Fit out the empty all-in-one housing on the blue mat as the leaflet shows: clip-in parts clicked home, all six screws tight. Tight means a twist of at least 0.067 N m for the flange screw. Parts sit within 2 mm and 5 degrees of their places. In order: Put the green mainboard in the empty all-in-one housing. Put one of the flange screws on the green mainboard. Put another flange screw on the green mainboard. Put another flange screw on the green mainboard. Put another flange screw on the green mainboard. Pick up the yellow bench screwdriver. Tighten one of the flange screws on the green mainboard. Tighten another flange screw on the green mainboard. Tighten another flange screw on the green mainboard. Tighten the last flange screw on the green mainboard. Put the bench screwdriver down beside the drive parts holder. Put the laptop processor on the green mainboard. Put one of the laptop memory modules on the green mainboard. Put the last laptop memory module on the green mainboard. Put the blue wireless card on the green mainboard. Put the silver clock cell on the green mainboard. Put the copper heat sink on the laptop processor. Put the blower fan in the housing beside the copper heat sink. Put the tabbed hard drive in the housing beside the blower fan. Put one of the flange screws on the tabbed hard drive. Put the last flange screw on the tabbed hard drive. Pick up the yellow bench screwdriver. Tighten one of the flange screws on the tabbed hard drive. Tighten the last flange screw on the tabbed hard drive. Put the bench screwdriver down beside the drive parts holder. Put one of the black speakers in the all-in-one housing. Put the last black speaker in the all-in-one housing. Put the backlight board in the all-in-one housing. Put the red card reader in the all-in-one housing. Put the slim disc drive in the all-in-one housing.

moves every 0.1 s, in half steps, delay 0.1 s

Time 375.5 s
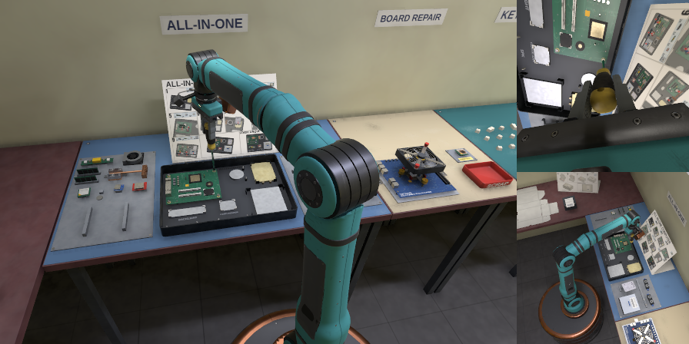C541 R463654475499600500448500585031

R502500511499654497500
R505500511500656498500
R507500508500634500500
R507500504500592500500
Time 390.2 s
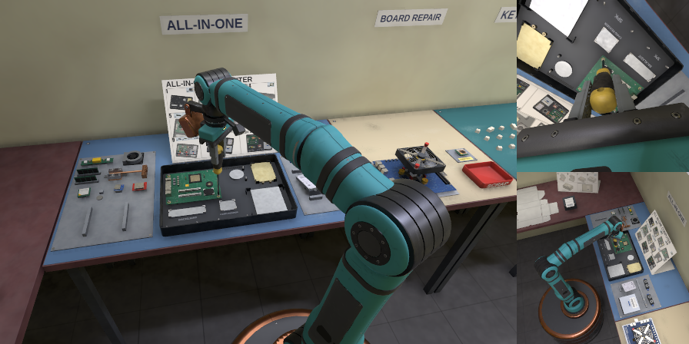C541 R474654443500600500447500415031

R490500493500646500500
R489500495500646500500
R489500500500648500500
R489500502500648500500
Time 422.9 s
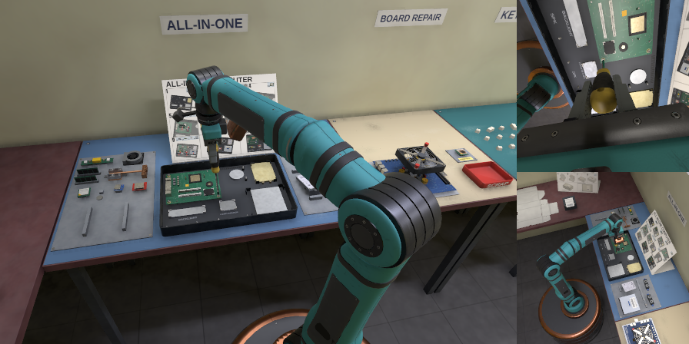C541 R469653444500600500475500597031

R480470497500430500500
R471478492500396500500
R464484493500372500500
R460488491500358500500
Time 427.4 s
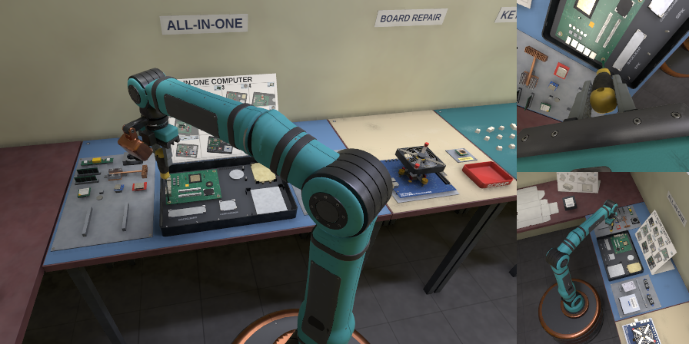C541 R435654438500600500578500437031

R506502484500648500500
R502500483500650500500
R500500485500650500500
R497500486500650500500
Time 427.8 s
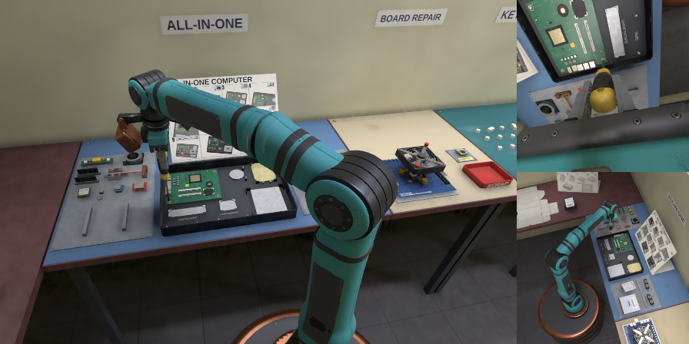C541 R436654436500600500508500400031

R494502487500648500500
R492502488500648500500
R491502489500648500500
R491502492500650500500
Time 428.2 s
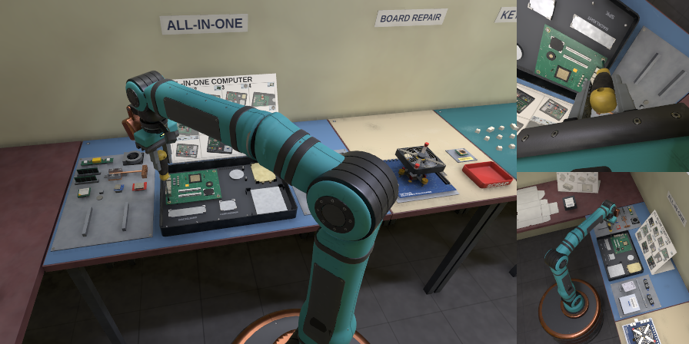C541 R435654434500600500433500425031

R489502494500650500500
R487500499500650500500
R487502501500648500500
R490502504500648500500
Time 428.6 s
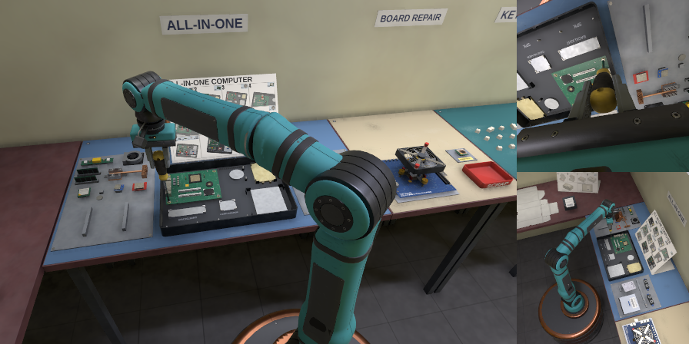C541 R433654434500600500400500497031

R491502506500648500500
R492502507500648500500
R494502509500648500500
R497502511500650500500
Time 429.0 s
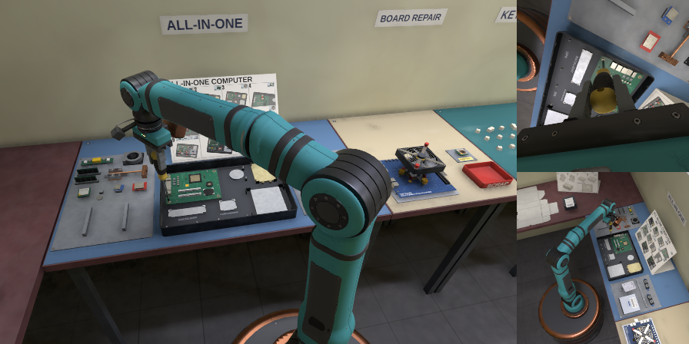C541 R431654435500600500429500570031

R499502512500652500500
R502502512500650500500
R503502509500616498500
R502502504500572500500
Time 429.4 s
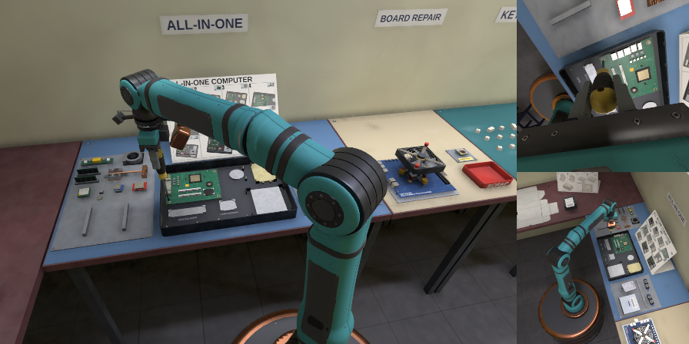C541 R430654437500600500503500600031

R502502502500532500500
hold
hold
hold
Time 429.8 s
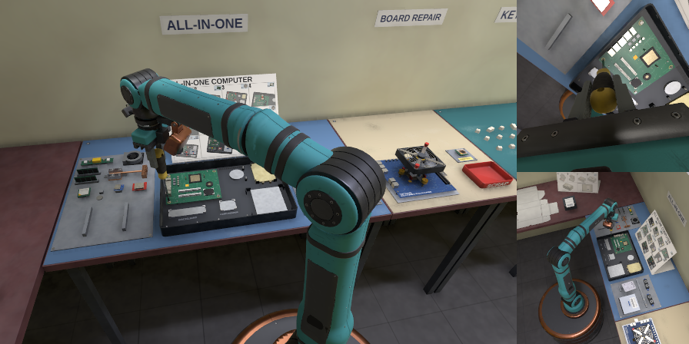C541 R431654438500600500534500594031

R501492497500494500500
R501484497500484500500
R500484494500446500500
R501488489500404500500
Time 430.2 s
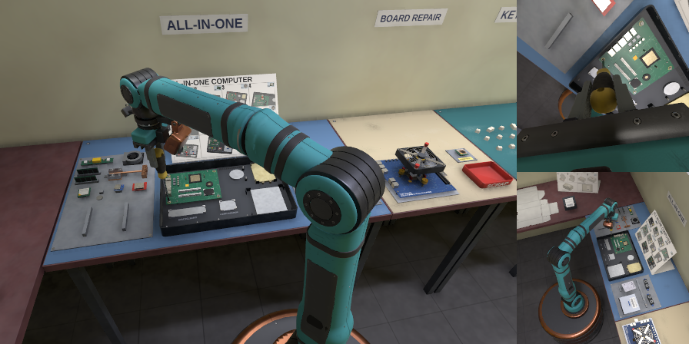C541 R430653438500600500530500596031

R500494485500372500500
R502496484500356500500
R505496484500352502500
R508496486499350502500
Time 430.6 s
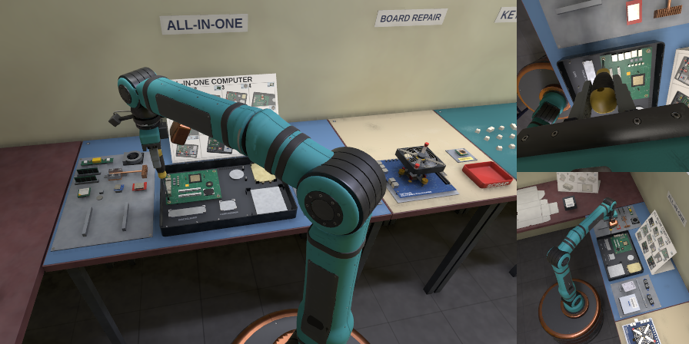C541 R430652436501600500464501593031

R511496488501348503500
R513496490502348501500
R514498491501348502500
R515498494500348500500
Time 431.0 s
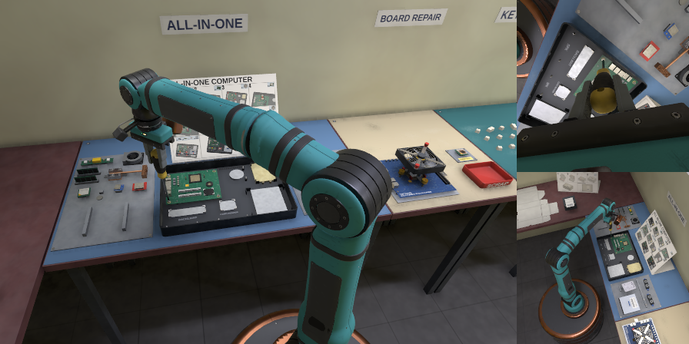C541 R432652434500600500407500537031

R516498498500350500500
R516496501500352500500
R516496502500354502500
R513496505499354502500
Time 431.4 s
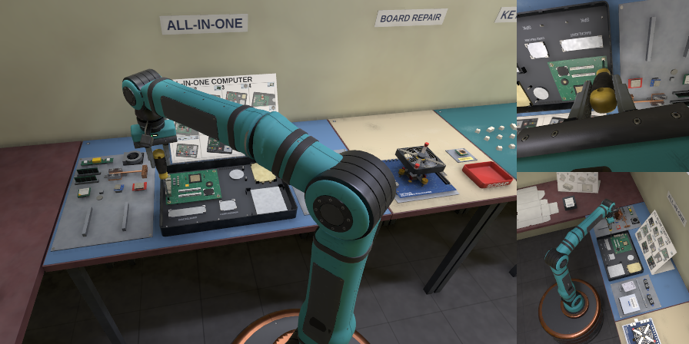C541 R434652434500600500409500458031

R513496505500354500500
R509496508500354500500
R509496508500354500500
R505496511500354500500
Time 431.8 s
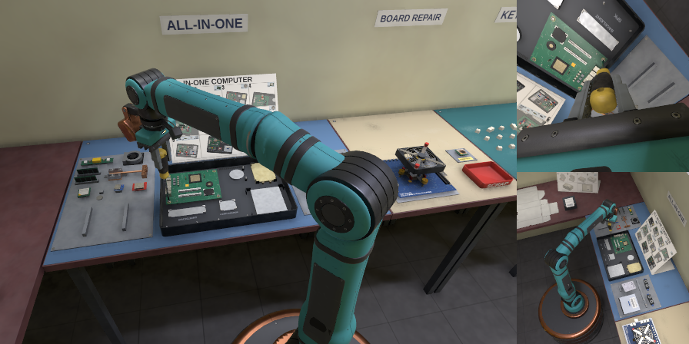C541 R435652435500600500466500406031

R503496512500352500500
R501496512500350500500
R498498512500348500500
R496498511497348501500
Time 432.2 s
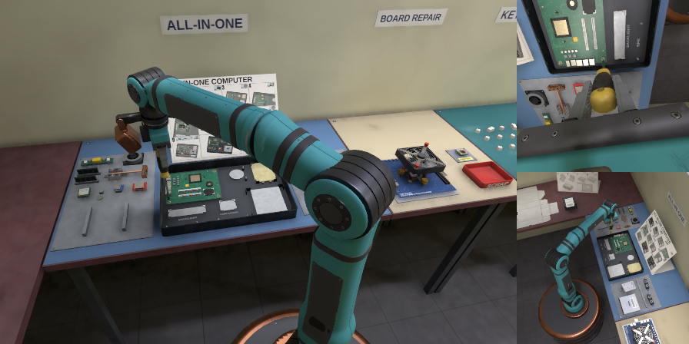C541 R435652437500600500545500411031

R493498507497348501500
R493502504500376500500
R497508502500422500500
R502510499500492500500
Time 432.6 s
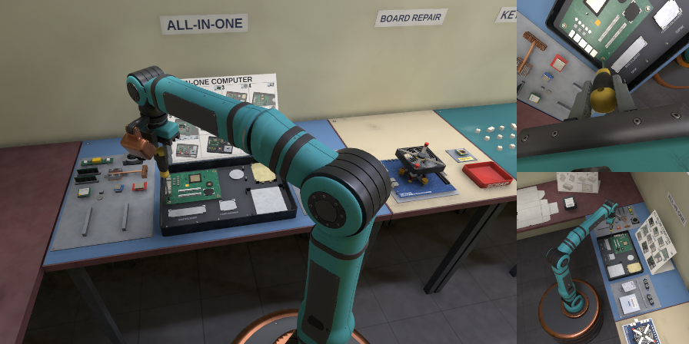C541 R434653439500600500594500466031

R507508496500560500500
R510504491500610500500
R511500489502634499500
R509500488499644498500
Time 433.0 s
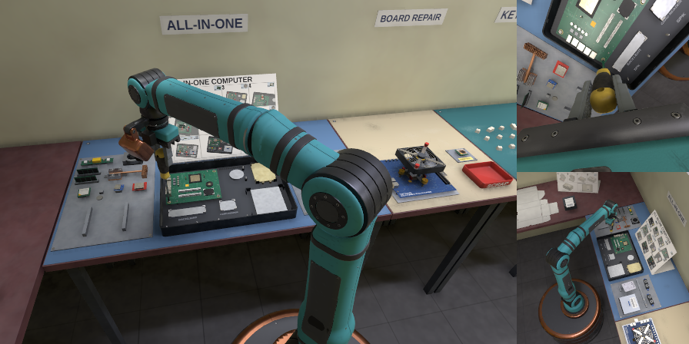C541 R435654438500600500581500441031

R507500486499646499500
R507500485500648500500
R503500484500648500500
R500500484500648500500
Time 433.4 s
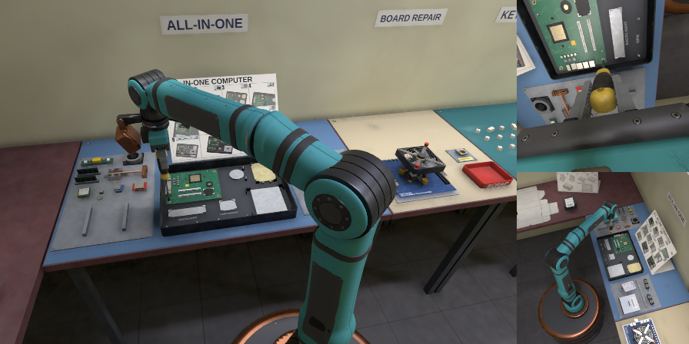C541 R435654436500600500515500401031

R497500486500648500500
R496500486500648500500
R493500487500648500500
R492500491500648500500
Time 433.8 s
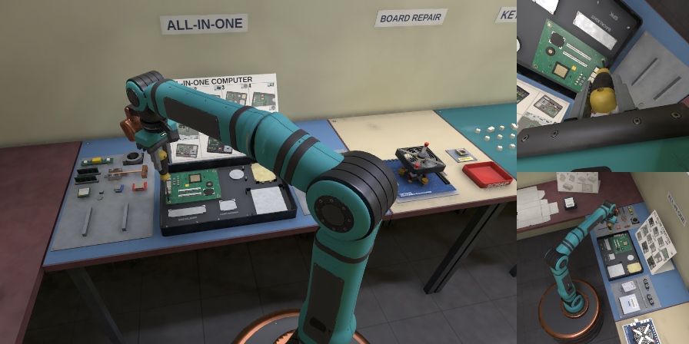C541 R435654435500600500440500420031

R490500493500646500500
R489500495500646500500
R488500497501648498500
R488500499500650498500
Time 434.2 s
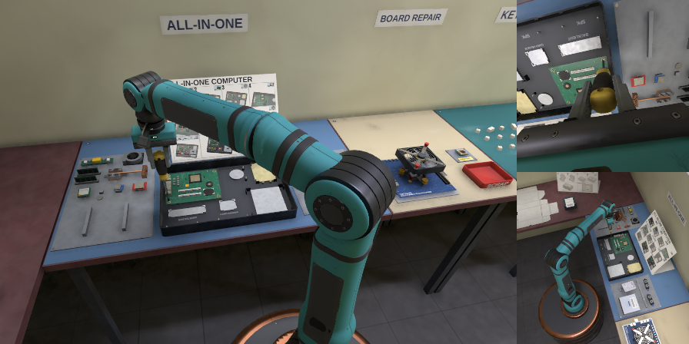C541 R433654434500600500401500486031

R490500504500654500500
R491500506500654500500
R493500509500654500500
R495500511502654499500
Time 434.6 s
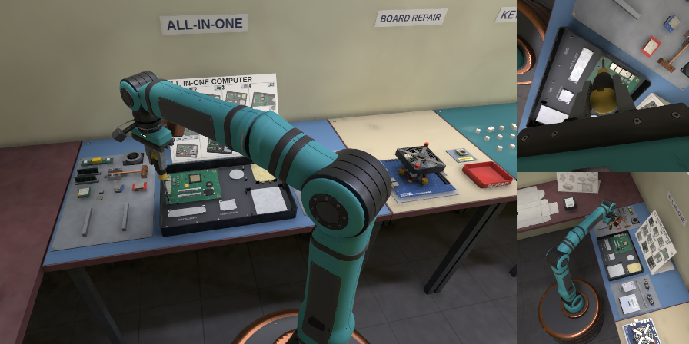C541 R431654435500600500423500563031

R497500511501654499500
R501500513501656498500
R504500512500650500500
R505492509500610500500
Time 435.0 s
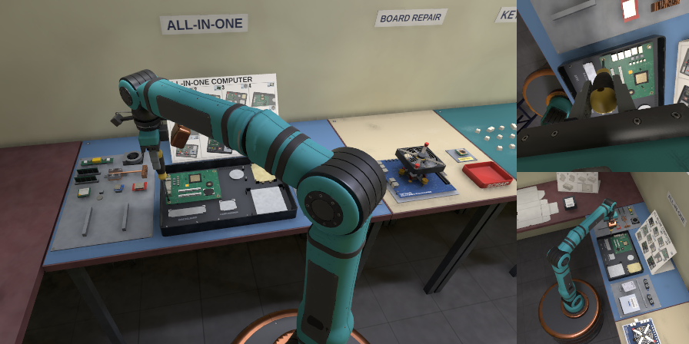C541 R430654437500600500495500600031

R504484502502556500500
R501482496502482500500
R501486489500420500500
R501494487500378500500
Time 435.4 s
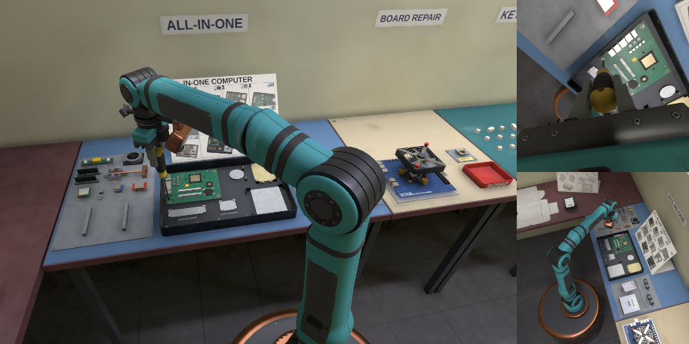C541 R430652437500600500520500598031

R502498486500358500500
R505496484500350500500
R508496485500348500500
R510496487499348502500
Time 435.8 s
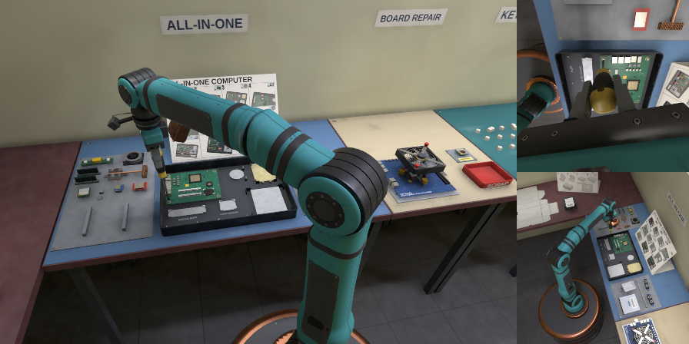C541 R430652435500600500448500585031

R513498490499350502500
R513498491501350502500
R515498494501348502500
R515496495501348502500
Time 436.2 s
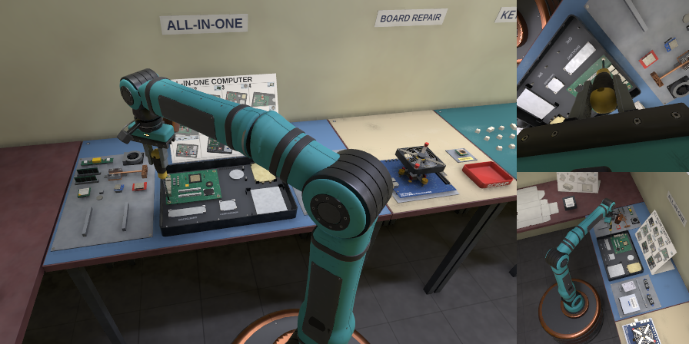C541 R432652434500600500402500520031

R516496500500350500500
R516496502500354500500
R513496504500354500500
R512496507500354500500
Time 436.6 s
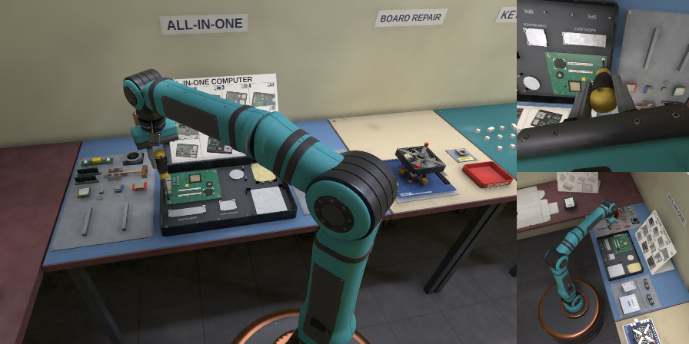C541 R434652434500600500418500443031

R509496508500354500500
R507496509498356501500
R505496511498354501500
R503496512498352501500
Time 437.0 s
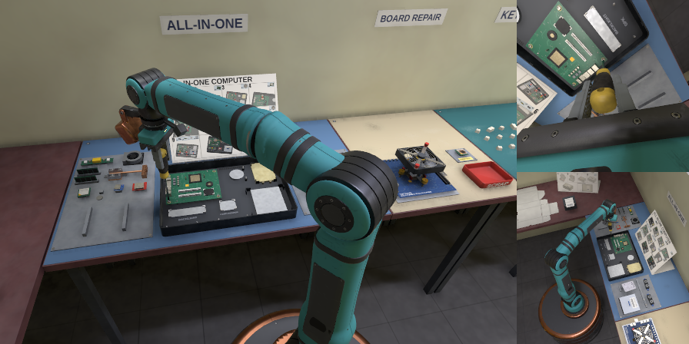C541 R435652435500600500483500401031

R501498512500350500500
R498498512500348500500
R497498509500348500500
R493496508500348500500
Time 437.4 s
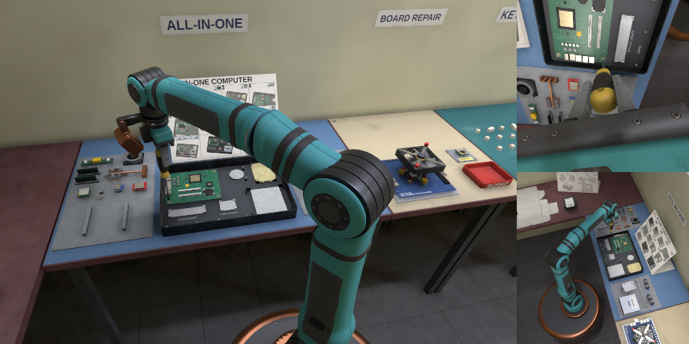C541 R435652438500600500561500420031

R493496504500372500500
R495498503500416500500
hold
R502498499
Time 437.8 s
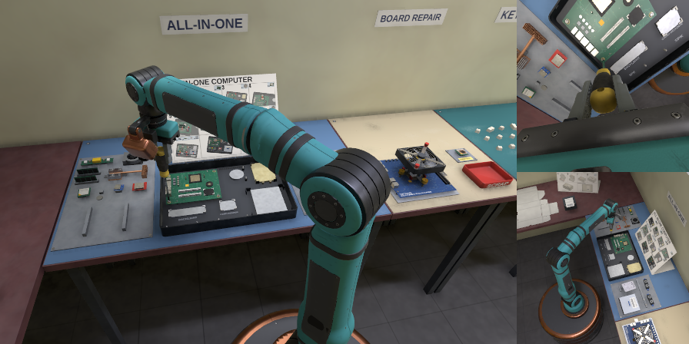C541 R434652439500600500596500472031

hold
R503496497500498500500
hold
hold
hold
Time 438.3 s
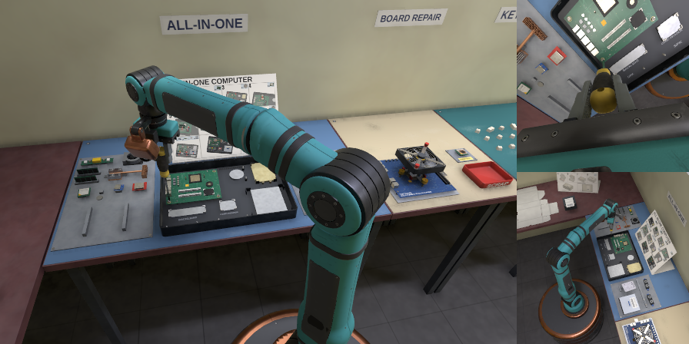C541 R434652439500600500597500476031

R501504498
R501512498500508500500
R505512497500546500500
R509506494500590502500
R512502490500624500500
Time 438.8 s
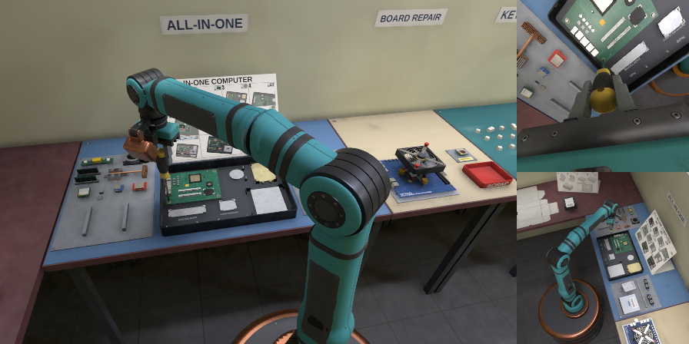C541 R434654439500600500594500465031

R512502488500640500500
R508502487499646498500
R506502486500646500500
R503502485500648500500
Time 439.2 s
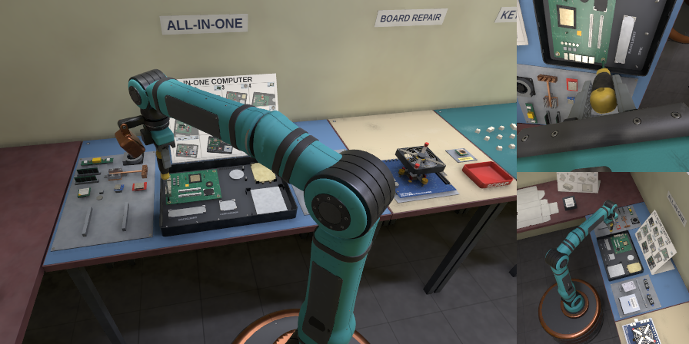C541 R435654437500600500546500411031

R502502484500648500500
R499502486500648500500
R498502486500646500500
R495502487500646500500
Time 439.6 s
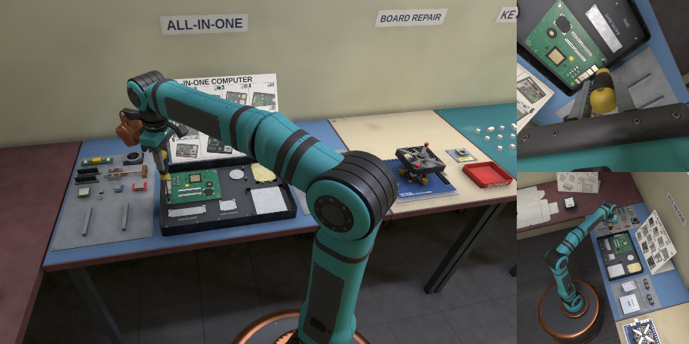C541 R435654435500600500468500405031

R492502488500646500500
R491502491500648500500
R490502493500648500500
R489502495500648500500
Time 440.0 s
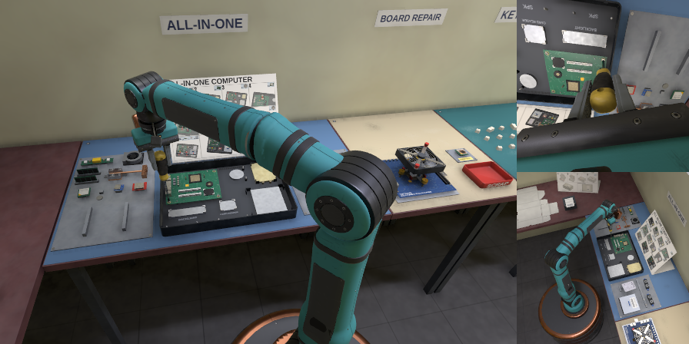C541 R434654434500600500410500456031

R490502498500648500500
R489502502500650500500
R490502504500652500500
R491502506500654500500
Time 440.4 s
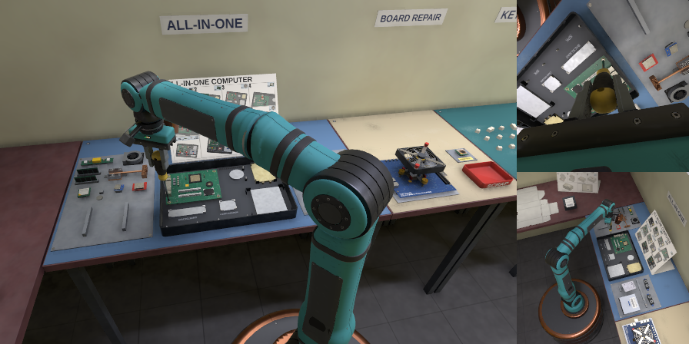C541 R432654434500600500406500534031

R493502508500654500500
R496502511500654500500
R498502512500654500500
R501502512500654500500
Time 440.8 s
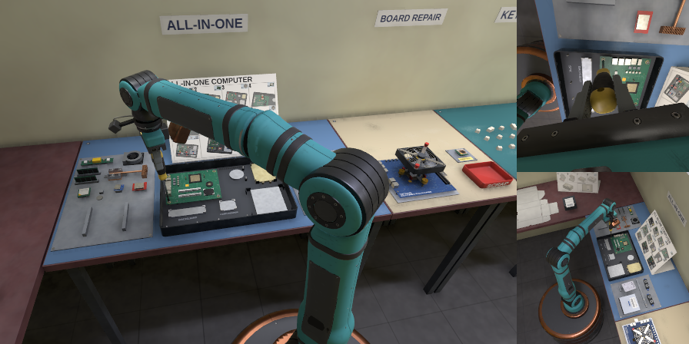C541 R430654436500600500462500592031

R503498511500636500500
R504490506500590500500
R502484502500528500500
R501484494500456500500
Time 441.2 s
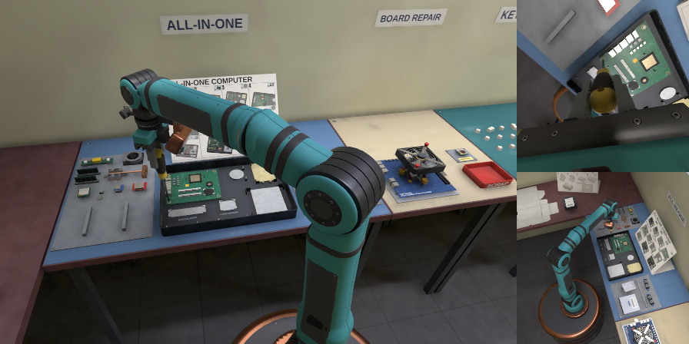C541 R430654437500600500527500596031

R501488487500400500500
R501494485500368500500
R503496486500354500500
R508496485500350502500
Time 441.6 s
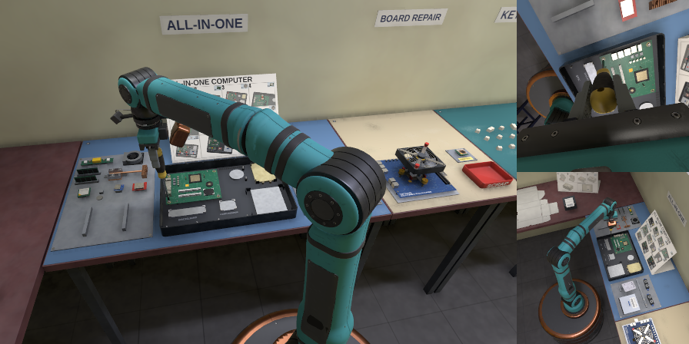C541 R430653436500600500478500598031

R509496486501350503500
R512498488501350503500
R512498489501348501500
R514498492500348500500
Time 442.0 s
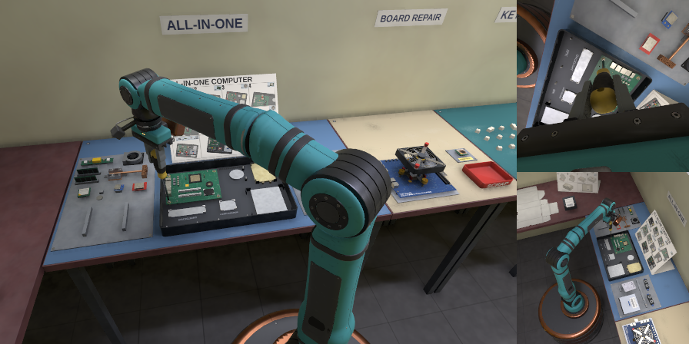C541 R431652434500600500414500551031

R515496495500348500500
R516496498500350500500
R516496500500352500500
R514496503500354502500
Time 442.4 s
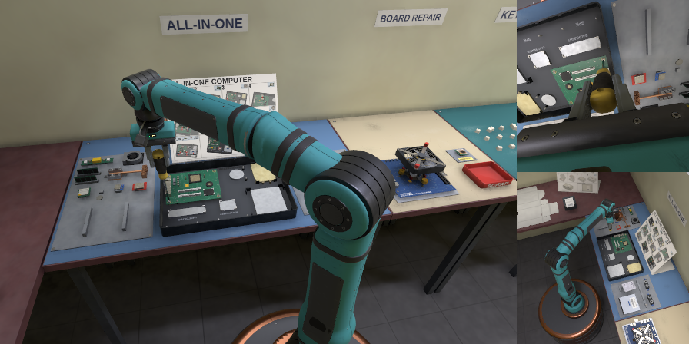C541 R433653434500600500404500471031

R513496505499354502500
R512496508499354502500
R511498509500354500500
R508498509500354500500
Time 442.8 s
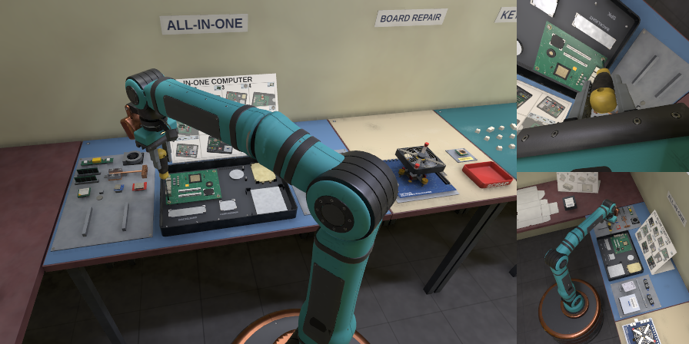C541 R435652435500600500454500411031

R504498511500352500500
R502496512500352500500
R500496512500350502500
R497496512500348502500
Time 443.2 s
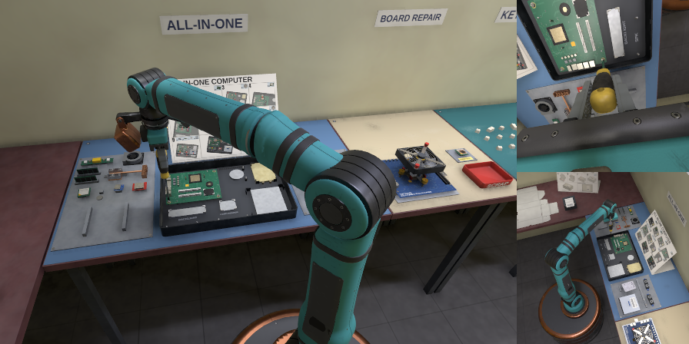C541 R435653437500600500532500405031

R494496508500348500500
R492498507500352500500
R493504504500390500500
R497512502500440500500
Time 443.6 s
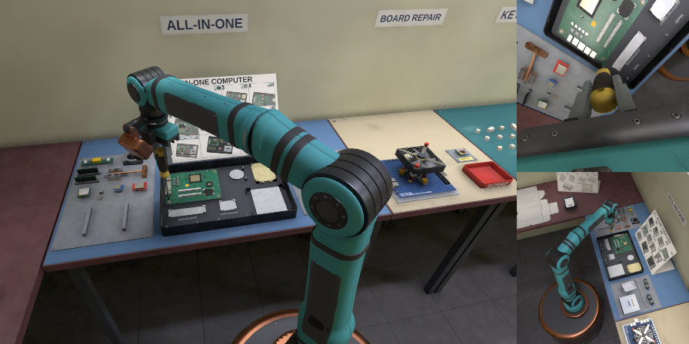C541 R434653438500600500591500458031

R504512499500514500500
R508506493500576500500
R512502490500620500500
R510502489500638500500
